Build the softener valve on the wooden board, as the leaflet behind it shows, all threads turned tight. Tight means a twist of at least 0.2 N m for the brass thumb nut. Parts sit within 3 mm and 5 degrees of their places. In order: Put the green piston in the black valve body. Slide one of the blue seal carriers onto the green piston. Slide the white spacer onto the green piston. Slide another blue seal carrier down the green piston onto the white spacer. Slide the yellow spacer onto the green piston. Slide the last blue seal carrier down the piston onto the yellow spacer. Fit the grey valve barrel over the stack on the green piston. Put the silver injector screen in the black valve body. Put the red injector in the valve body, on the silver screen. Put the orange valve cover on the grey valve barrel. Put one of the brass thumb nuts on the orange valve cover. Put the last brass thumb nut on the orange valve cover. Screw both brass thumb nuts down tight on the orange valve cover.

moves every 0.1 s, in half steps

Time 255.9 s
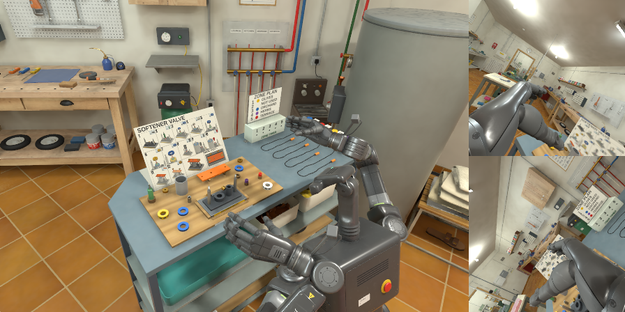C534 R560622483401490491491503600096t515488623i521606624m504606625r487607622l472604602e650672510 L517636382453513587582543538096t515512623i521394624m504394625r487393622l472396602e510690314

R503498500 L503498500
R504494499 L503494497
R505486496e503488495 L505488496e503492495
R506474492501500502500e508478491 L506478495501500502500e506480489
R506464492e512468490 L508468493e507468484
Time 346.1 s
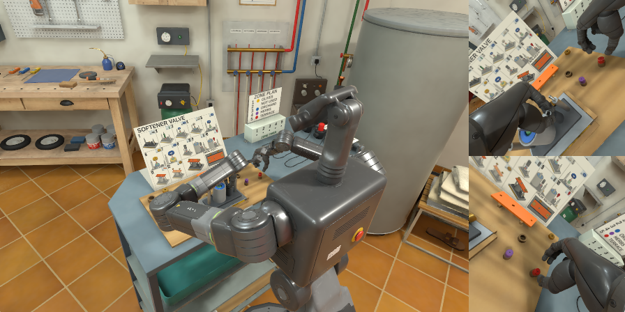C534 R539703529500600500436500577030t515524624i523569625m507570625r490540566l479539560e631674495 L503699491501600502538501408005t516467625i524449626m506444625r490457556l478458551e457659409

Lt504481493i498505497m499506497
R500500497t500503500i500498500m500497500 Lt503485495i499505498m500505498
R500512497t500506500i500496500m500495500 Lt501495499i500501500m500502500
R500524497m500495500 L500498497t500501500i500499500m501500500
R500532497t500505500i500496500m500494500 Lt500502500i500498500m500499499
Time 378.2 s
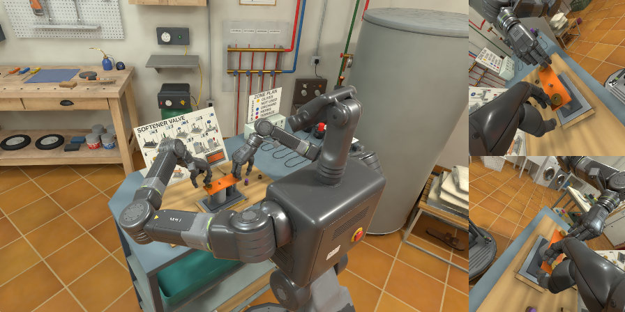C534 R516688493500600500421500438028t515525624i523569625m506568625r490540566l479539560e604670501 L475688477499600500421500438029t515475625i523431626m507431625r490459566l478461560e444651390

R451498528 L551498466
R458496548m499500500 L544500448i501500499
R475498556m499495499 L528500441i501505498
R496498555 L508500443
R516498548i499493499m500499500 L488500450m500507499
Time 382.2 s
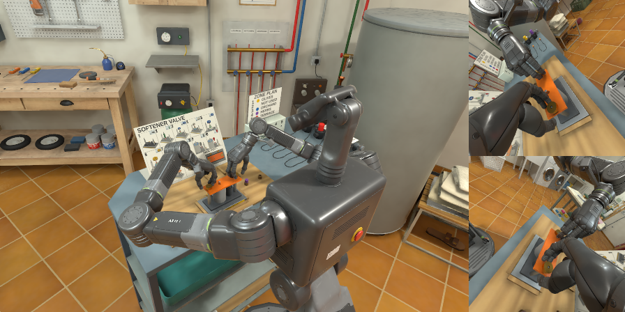C534 R511688496500600500421500438031t515525624i524569625m507573626r490540566l479539560e599669501 L480688474500600501421500438031t515475625i523427626m506431626r490459566l478461560e443652388

R476498555 L527500442i501505499
R496498555m500496499 L508500443i501504499e485496453
R515500549i499493499m500499500 L489500449i500501500m501508498
R534498534i499492499 L468498466m500509498
R548498516i499494499 L458498483m500503499
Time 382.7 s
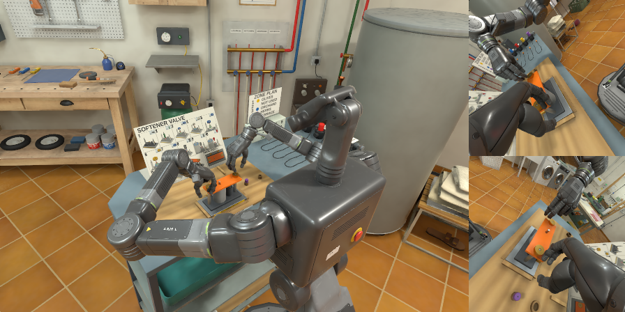C534 R511688507500600500421500439029t515525624i524569625m506568625r490540566l479539560e597666503 L480688464500600501421500438028t515475625i524432626m507432625r490459566l478461560e440651377

R550498493i500499500 L455500506m500499500
R549498475i500501500 L456498524
R541500456 L463498542
R530500445 L473498552
R510498444i500501500 L491498554
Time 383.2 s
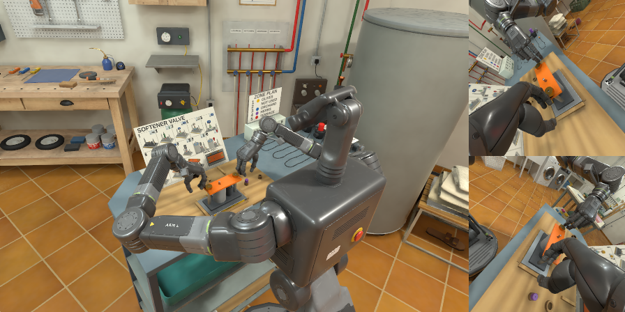C534 R522688499500600501421500439028t515525624i523568625m506568626r490540566l479539560e609669502 L469688472500600500421500438028t515475625i523432626m507431625r490459566l478461560e441651382

R492498451 L510498546
R473498467 L530498530
R458498486 L543498510
R444498505 L551498486e498498496
R442498516 L553498467
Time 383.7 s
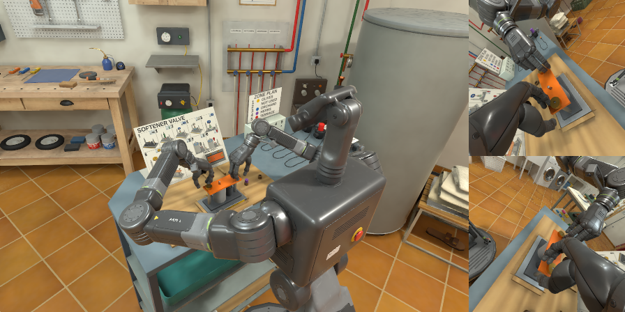C534 R513689494500600500421500438030t515525624i523569625m507570626r490540566l479539560e601670501 L478688477499600501421500438030t515475625i522429626m507431625r490459566l478461560e444651389

R460498520 L546500450i502499500
L528500441i501504499
L508500440i500503499
R502496497 L487500447m500506499
L467500464m499506499
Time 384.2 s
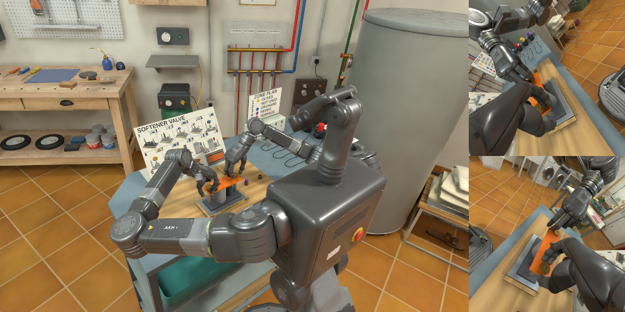C534 R510688496500600500421500439029t515525624i523569625m506569626r490540566l479539560e597669501 L481688464499600501421500438029t515475625i524432625m506431625r490459566l478461560e441652379

L457498484m500502500
L452498506m500499500
L456498524m500499500
L464498543
L474498553
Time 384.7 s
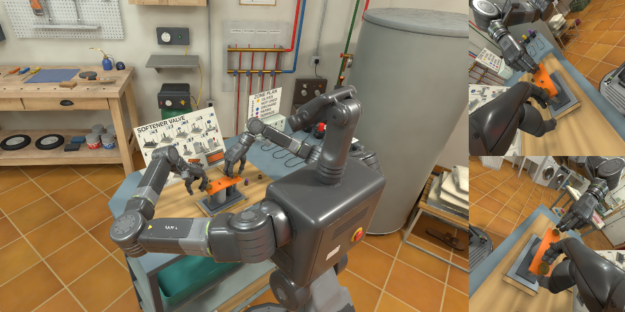C534 R509689496500600500421500439029t515525624i523569625m506569626r490540566l479539560e596669501 L470689469500600500421500438028t515475625i524432625m506431625r490459566l478461560e441651380

L493496555
L513498545e512492547
L531498529
L546498510
L559498489
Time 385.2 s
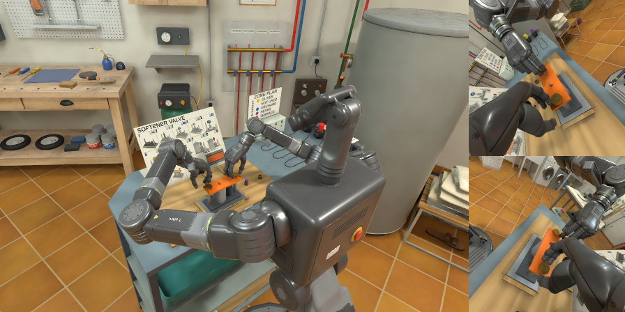C534 R509689496500600500421500439029t515525624i523569625m506569626r490540566l479539560e597669501 L475689478500600500421500438028t515475625i523432625m506431625r490459566l478461560e443651389

L560498478
L544500478i501499500
L518498486
hold
hold
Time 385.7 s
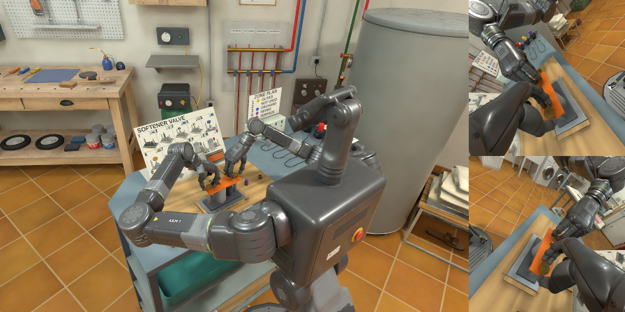C534 R509688496500600500421500439029t515525624i523569625m506569626r490540566l479539560e597669501 L482689475500600500421500438029t515475625i524431625m506431625r490459566l478461560e443652388

hold
hold
R497496523
R496496548 L502498497
R505496556
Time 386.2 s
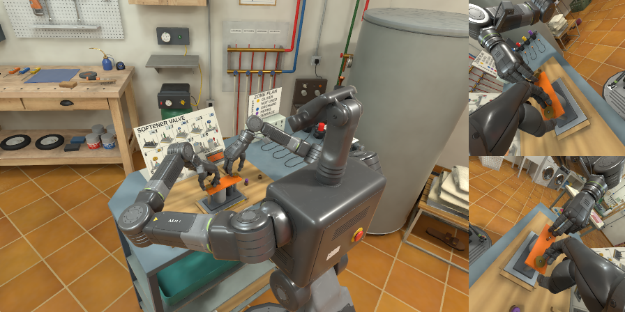C534 R508688502500600500421500439031t515525624i524574626m506569626r490540566l479539560e595668501 L482689474500600500421500438029t515475625i524431625m506431625r490459566l478461560e443652388

R517498551
R534498534i500493499
R545498514i500497500
R550498490
R548498474i500501500
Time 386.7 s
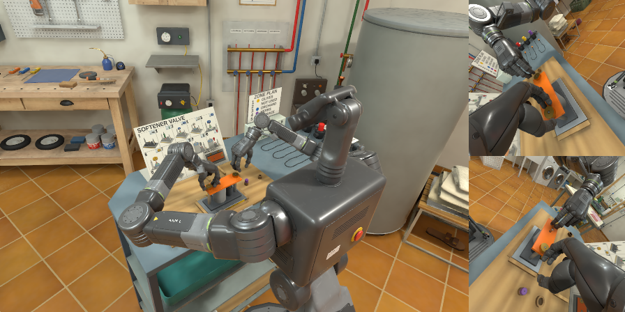C534 R518688506499600500421500439028t515525624i524568625m506569626r490540566l479539560e602667503 L482689475500600500421500438029t515475625i524431625m506431625r490459566l478461560e443652388

R540500455
R530498445
R511498443
R490498450
R470500467500498500500
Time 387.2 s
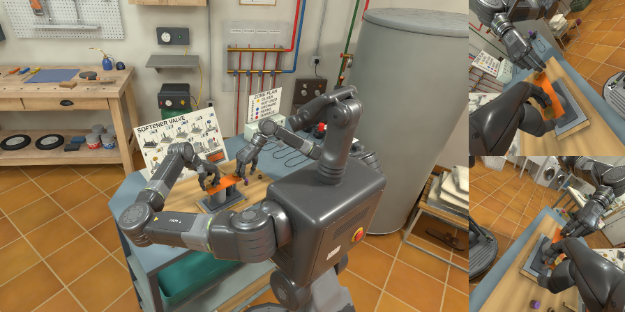C534 R521688494500600500421500439029t515525624i524569625m506569626r490540566l479539560e608670501 L482689475500600500421500438029t515475625i524431625m506431625r490459566l478461560e443652388

R455500486
R445498506
R444496517
R460496520m500500499
Rm500498499
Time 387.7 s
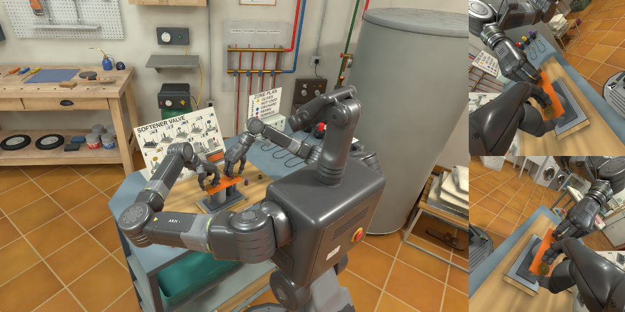C534 R509689496500600500422500438029t515525624i524569625m506569625r490540566l479539560e596669501 L482689475500600500421500438029t515475625i524431625m506431625r490459566l478461560e443652388

hold
hold
hold
hold
R501502498500502500500t500503500i500498500m500497500 L501500498500502500500t500496500i500502500m500503500
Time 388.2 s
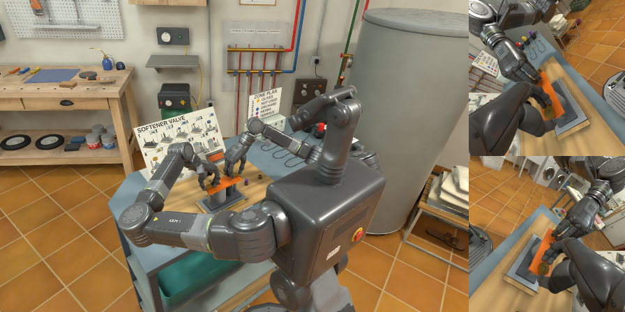C534 R509688496500600500422500438029t515525624i524569625m506569625r490540566l479539560e596669501 L482689475500600500421500439029t515475625i524431625m506431625r490459566l478461560e443652388

R500504497500506500500t500508500i500492500m500492500 L503502500500506500500t500494500i500504500m500505500
R501502498500506500500t500507500i500493500m500494500 L503502500500506500500t500494500i500504500m500505500
R501498498500512500500t500509498i499497499m500497499r500500499l500500499 L503498500500512500500t500499500i500505500m500505500
R501500498500542500500t502522492i498493497m499492496r500500497l500500498 L503498500500544500500t500500499i500505500m500501500
R501500498500574500500t504534484i498486494m499485492l501500497 L503498500500580500500t501484495i499505498m500506497r500500499l501499499
